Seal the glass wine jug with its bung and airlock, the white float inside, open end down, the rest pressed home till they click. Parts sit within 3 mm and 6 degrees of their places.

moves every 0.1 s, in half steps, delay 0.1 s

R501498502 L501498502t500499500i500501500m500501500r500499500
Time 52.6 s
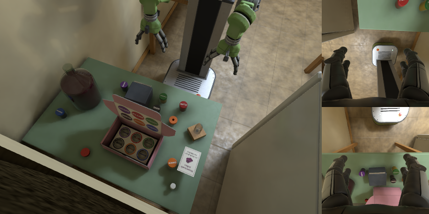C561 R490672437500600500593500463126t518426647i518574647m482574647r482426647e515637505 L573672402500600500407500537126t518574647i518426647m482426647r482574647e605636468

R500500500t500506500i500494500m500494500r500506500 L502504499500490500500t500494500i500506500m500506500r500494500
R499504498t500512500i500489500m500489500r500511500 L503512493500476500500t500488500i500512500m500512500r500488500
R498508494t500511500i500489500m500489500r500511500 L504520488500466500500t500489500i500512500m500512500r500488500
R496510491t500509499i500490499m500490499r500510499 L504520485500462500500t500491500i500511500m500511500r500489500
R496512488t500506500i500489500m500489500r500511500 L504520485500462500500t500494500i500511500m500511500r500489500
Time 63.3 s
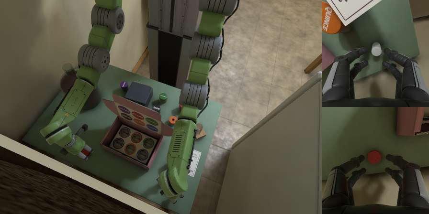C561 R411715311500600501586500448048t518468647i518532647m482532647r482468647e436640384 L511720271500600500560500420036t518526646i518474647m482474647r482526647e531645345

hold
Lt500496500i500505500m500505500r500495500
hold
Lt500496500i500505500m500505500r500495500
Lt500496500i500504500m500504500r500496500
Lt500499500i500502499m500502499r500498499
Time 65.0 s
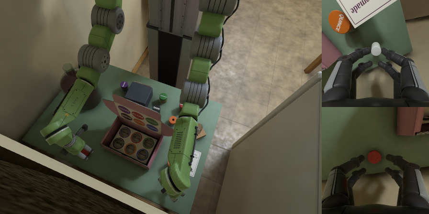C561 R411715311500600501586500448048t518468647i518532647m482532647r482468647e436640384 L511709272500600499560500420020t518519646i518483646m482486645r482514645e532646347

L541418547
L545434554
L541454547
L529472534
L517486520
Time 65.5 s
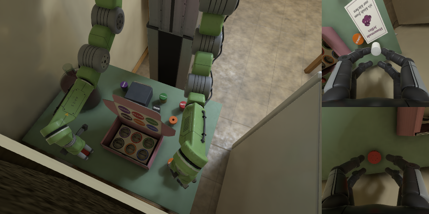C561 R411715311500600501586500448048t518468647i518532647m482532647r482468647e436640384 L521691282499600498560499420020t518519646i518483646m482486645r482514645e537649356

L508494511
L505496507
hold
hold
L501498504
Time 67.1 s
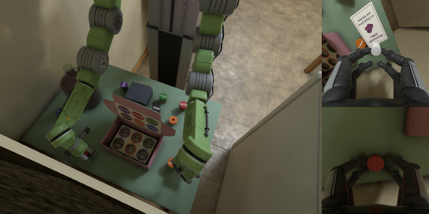C561 R410725312500600501586500448048t518468647i518532647m482532646r482468646e435641382 L523689285500600500560500420020t518519646i518483646m482486645r482514645e538648358

hold
hold
R501502504500500500500t500503500i500497500m500498500r500503500
Rt500508500i500492500m500492500r500508500
Rt500512500i500488500m500488500r500512500
Rt500512500i500488500m500488500r500512500
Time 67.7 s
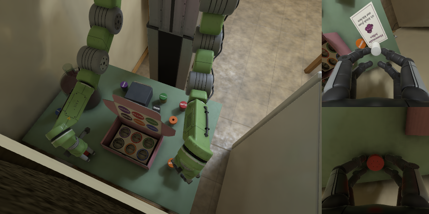C561 R410725312500600500586500448039t518473647i518529646m482528646r482472646e435641382 L523689285500600500560500420020t518519646i518483646m482486645r482514645e538648358

Rt500505500i500494500m500495500r500506500
Rt500500499i500495500m500501500r500505500
Rt500506498i500493498m500493498r500506498
Rt500516494i500480492m500479492r500519492
Rt500524490i500468485m500467485r500530485
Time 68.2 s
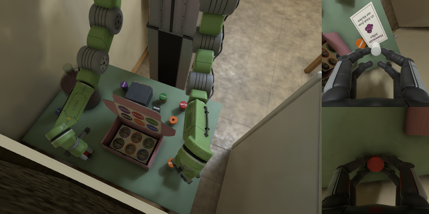C561 R410725312500600500586500448024t519481646i518521646m482521646r482481646e435641382 L523689285500600500560500420020t518519646i518483646m482486645r482514645e538648358

Rt500524489i500466483m500465483r500532484
R501498504m500467484
R502480506m500469484
R500454507
R498424514500498500500e504492519 Le499502496
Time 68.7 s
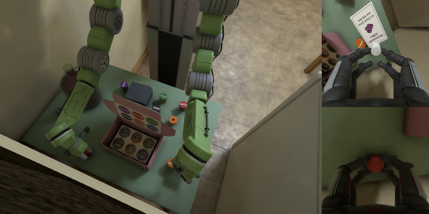C561 R410723312500600500586500448019t520483646i518519645m482517645r482483645e435641383 L523689285500600500560500420020t518519646i518483646m482486645r482514645e538648358

R496406522
R493396532500496500500
R492394540
R491392546502496499500
R492394547
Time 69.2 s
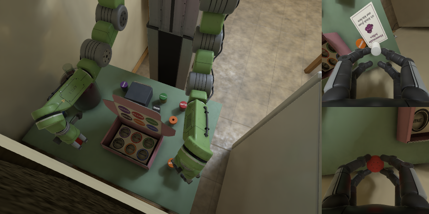C561 R409699319500600499587500450019t520483646i518519645m482517645r482483645e436641391 L523689285500600500560500420020t518519646i518483646m482486645r482514645e538649358

R490396549
R490396549502498499500
R492402547502496499500
R493414542
R495436531504498499500
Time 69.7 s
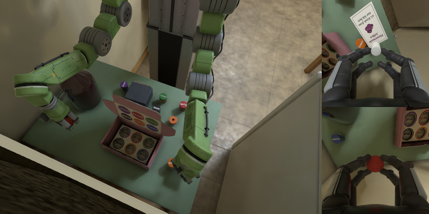C561 R406673331500600498588499453019t520483646i518519645m482517645r482483645e437633399 L523689285500600500560500420020t518519646i518483646m482486645r482514645e538649358

R497460520t497523489i501468484m501470485r501530485
R498478511i501468484m501470485r501530485
Ri501468483m501470484r501530485
R499496506i501468483m501470484r501530485
R501496504i502468483m502470484r502530485
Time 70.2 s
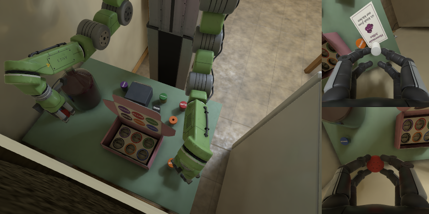C561 R406666334500600500588500453020t520483646i518519645m482517645r482483645e437627401 L523689285500600500560500420020t518519646i518483646m482486645r482514645e538649358

R501496504i502468484m502470485r502530485
Ri502468484m502470485r502530485
Ri502468484m502470485r502530485
Ri502468484m502470485r502530486
Ri502468484m502470485r502530486 B499500500
Ri502468484m502470485r502530486 B493502500
Ri502468484m502470485r502530485 B481506500
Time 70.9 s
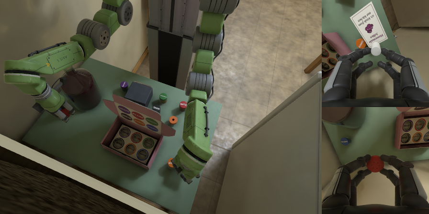C561 R406665335500600501588500453020t520483646i518519645m482517645r482483645e437626401 L523689285500600500560500420020t518519646i518483646m482486645r482514645e538649358

Ri502468484m502470485r502530485 B468510501
Ri502468484m502470485r502530485e500490500 Le499502496 B456514501
Ri502468484m502470485r502530485 B446517501
R507494507i502468484m502470485r502530485 B440519501
Ri502468484m502470485r502530485 B438519501
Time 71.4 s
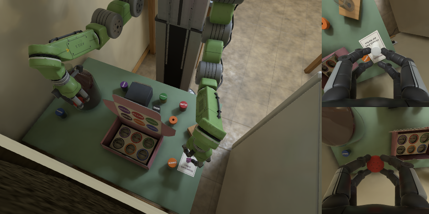C561 R419665351500600500588500453019t520483646i518519645m482517645r482483645e449625416 L537689302500600500560500420020t518519646i518483646m482486645r482514645e550649373

Ri502468484m502470485r502530485 B440519501
Ri502468484m502470485r502530485 B444517501
Ri502468484m502470485r502530485 B452515501
Ri502468484m502470485r502530485 B463511501
Ri502468484m502470485r502530485 B476507501
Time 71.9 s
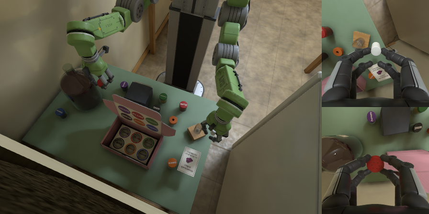C561 R439665374500600500589500454019t520483646i518519645m482517645r482483645e468625439 L557689325500600500560500420020t518519646i518483646m482486645r482514645e569649396

Ri503468484m503470485r503530485 B489504500
Ri503468484m503470485r503530485 B497510500
Ri503468484m503470485r503530485 B500522500
Ri503468484m503470485r503530485 B499536500
Ri503468484m503470485r503530485 B498545500
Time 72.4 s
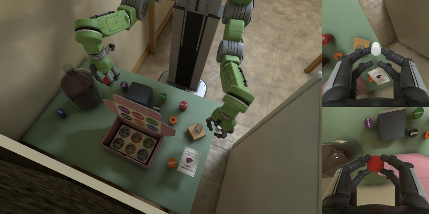C561 R444666375501600501589499454019t520483646i518519645m482517645r482483645e476625442 L563689326501600500560499420020t518519646i518483646m482486645r482514645e577649400

Ri503468484m503470485r503530485 B497546501
Ri503468484m503470485r503530485 B498539501
Ri503468484m503470485r503530485 B498525500
Ri503468484m503470485r503530485
Ri503468484m503470485r503530485
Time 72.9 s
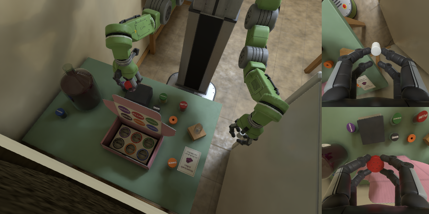C561 R467665368499600501589501454019t520483646i518519645m482517645r482483645e495625436 L585689320499600500560501420020t518519646i518483646m482486645r482514645e596649393

Ri503468484m503470485r503530485
Ri503468484m503470485r503530485
Ri503468484m503470485r503530485
Ri503468484m503470485r503530485
Rt497523489i503468484m503470485r503530485
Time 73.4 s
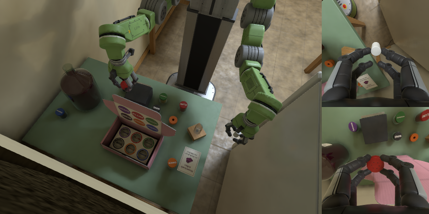C561 R463665369501600500589500454019t520483646i518519645m482517645r482483645e495625437 L582689321500600500560500420020t518519646i518483646m482486645r482514645e596649394

Ri503468484m503470485r503530485
Ri503468484m503470485r503530485
Ri503468484m504470485r504530485
Ri504468484m504470485r504530485
Ri504468484m504470485r504530485 L487498509
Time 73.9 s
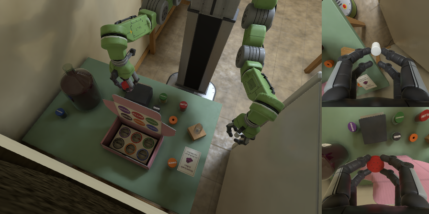C561 R464665369500600501589500454019t519483646i518519645m482517645r482483645e495625436 L582689321500600500560500420020t518519646i518483646m482486645r482514645e596649393

Ri504468484m504470485r504530485 L469498515
Ri504468484m504470485r504530485 L443496523
Ri504468484m504470485r504530485 L422490528
Ri504468484m504470485r504530485 L408484535
Ri504468484m504470485r504530485 L401478537
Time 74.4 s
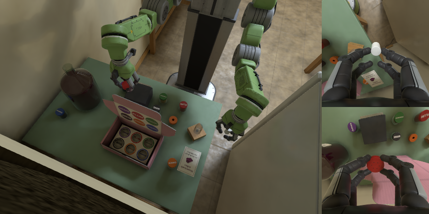C561 R464665369500600501589500454019t519483646i518519645m482517645r482483645e495625436 L569688325500600500560500420020t518519646i518483646m482486645r482514645e592649395

Ri504468484m504470485r504530485 L401476537
Ri504468484m504470485r504530485 L404476538
Ri504468484m504470485r504530485 L418496533
Ri504468484m504470485r504530485 L435520526
Ri504468484m504470485r504530485 L463534516
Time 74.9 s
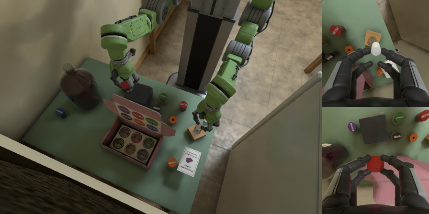C561 R464665369500600501589500454019t519483646i518519645m482517645r482483645e495625436 L545685334500600500560500420020t518519646i518483646m482486645r482514645e582647397

Ri504468484m504470485r504530485 L486530508
Ri504468484m504470485r504530485 L500520503
Ri504468484m504470485r504530485 L504510502
Ri504468484m504470485r504530485
Ri504468484m504470485r504530485 L502500503
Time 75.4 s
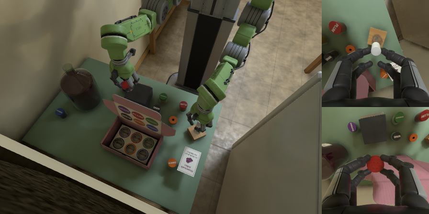C561 R464665369500600501589500454019t519483646i518519645m482517645r482483645e495625436 L542691335500600500560500420020t518519646i518483646m482486645r482514645e580650398

Ri504468484m504470485r504530485 L501500502
Ri504468484m504470485r504530485
Ri504468484m504470485r504530485
Ri504468484m504470485r504530485
Ri504468484m504470485r504530485
Ri504468484m504470485r504530485
Ri504468484m504470485r504530485
Ri504468483m504470485r504530484 L504498502
Ri504468483m504470485r504530484
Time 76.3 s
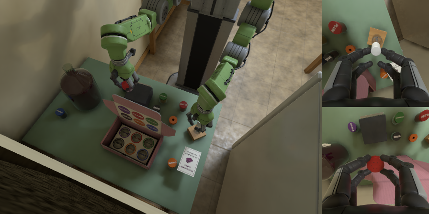C561 R464665369500600501589500454019t519483646i518519645m482517645r482483645e495625436 L542691335500600500560500420020t518519646i518483646m482486645r482514645e580651398

Ri504468484m504470485r504530485
Ri504468484m505470485r504530485
Ri504468484m505470485r505530485
Ri505468483m505470485r505530484 L504504502
Ri505468483m505470485r505530484 L510516503
Ri505468484m505470485r505530485 L512526504
Ri505468484m505470485r505530485 L510528503
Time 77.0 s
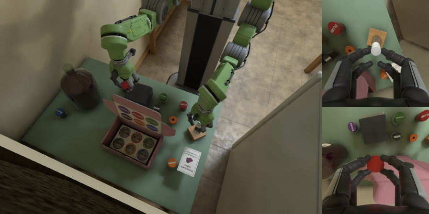C561 R464665369500600501589500454019t519483646i518519645m482517645r482483645e495625436 L543692335500600500560500420020t518519646i518483646m482486645r482514645e581651399

Ri505468484m505470485r505530485 L504526502
Ri505468483m505470485r505530484 L501524502
Ri505468483m505470485r505530484 L500524503
Ri505468483m505470485r505530484 L500522503
Ri505468484m505470485r505530485 L501516502
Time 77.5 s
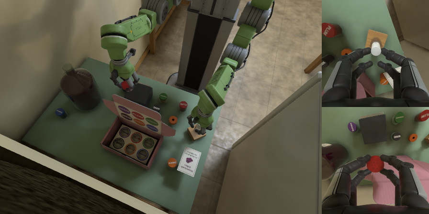C561 R464665369500600501589500454019t519483646i518519645m482517645r482483645e495625436 L544700335500600500560500420020t518519646i518483646m482486645r482514645e582654400

Ri505468484m505470485r505530485 L503508500
Ri505468483m505470485r505530484
Ri505468483m505470485r505530484
Ri505468483m505470485r505530484
Ri505468483m505470485r505530484 Lt500498500i500502500
Ri505468483m505470485r505530484 Lt500499500i500501500
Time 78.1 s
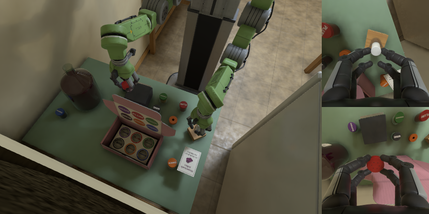C561 R464665369500600501589500454019t519483646i518519645m482517645r482483645e495625436 L544702335500600500560500420020t518519646i518483646m482486645r482514645e582655401

Ri505468483m505470485r505530484 Lt500501500i500499500m500499500r500501500
Ri505468483m505470485r505530484 Lt500502500i500499500m500498500r500502500
Ri505468483m505470485r505530484 Lt500503500i500498500m500497500r500503500
Ri505468483m505470485r505530484 Li500498500
Ri505468483m505470485r505530484 Lt500501500i500497500m500495501r500505501
Ri505468483m505470485r505530484 Lm500495501r500505501
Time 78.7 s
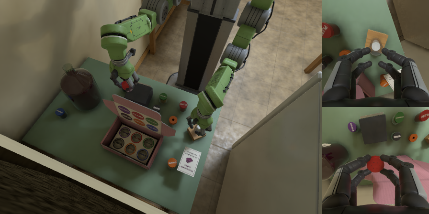C561 R464665369500600501589500454019t519483646i518519645m482517645r482483645e495625436 L544702335500600500560500420024t518521646i518481646m482484645r482516645e582655401

Ri505468483m505470485r505530484 L501496502i500498500m500495501r500505501
Ri505468483m505470485r505530484 L501484502
Ri505468483m505470485r505530484 L500476503t500501500m500498501r500502501
Ri505468483m505470485r505530484 L500478503i500499500
Ri505468483m505470485r505530484 L501486502
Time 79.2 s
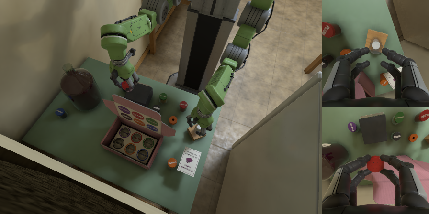C561 R464665369500600501589500454019t519483646i518519645m482517645r482483645e495625436 L544699335500600500560500420028t518522646i518478646m482479646r482521646e582654400

Ri505468483m506470485r505530484 L503490500
Ri505468483m506470485r505530484 L503492500
Ri505468483m506470485r506530484
Ri506468483m506470485r506530484
Ri506468483m506470485r506530484
